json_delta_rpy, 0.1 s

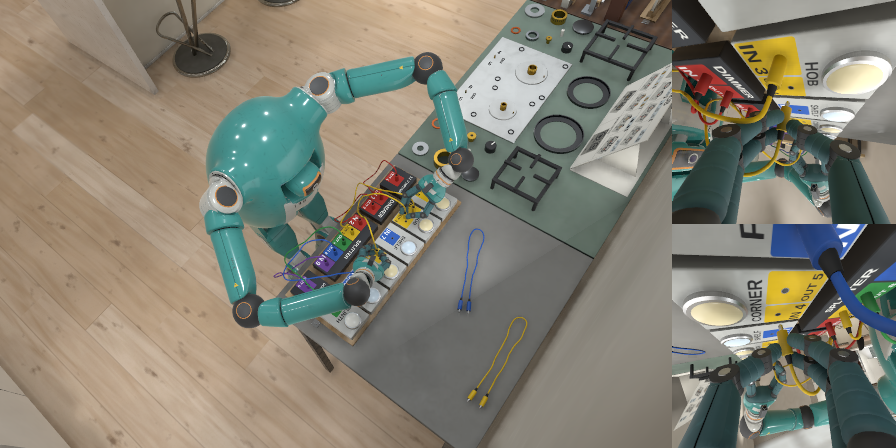R 458 -43 78, -30 74 -61, -95 -24 18, 4, tips 0 -10 145, 12 11 147, -12 11 146. L 455 120 81, -33 -69 -65, 94 -30 -16, 2, tips 0 11 145, 12 -8 146, -12 -10 147. Base. Camera 916 -516 1475, -39 30 -87, 77 62 -13

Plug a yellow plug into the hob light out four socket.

{"right": {"position": {"x": -0.3, "y": 0.4, "z": -2.7}, "rotation": {"roll": -0.6, "pitch": 0.3, "yaw": 0.5}, "grip": 0.00}, "left": {"position": {"x": 0.7, "y": 0.9, "z": -3.1}, "rotation": {"roll": 0.5, "pitch": 0.2, "yaw": 0.0}, "grip": 0.00}}
